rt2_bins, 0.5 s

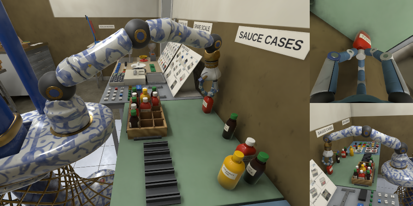R 722 -83 118, 18 -3 -98, 18 98 1, 21, tips 0 -19 147, 15 9 147, -16 9 147. Base. Camera 180 -561 465, 36 77 -53, 91 -42 0

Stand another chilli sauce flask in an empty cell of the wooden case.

0 113 128 142 128 128 128 247 128 131 126 123 125 125 132 125 126 128 128 128
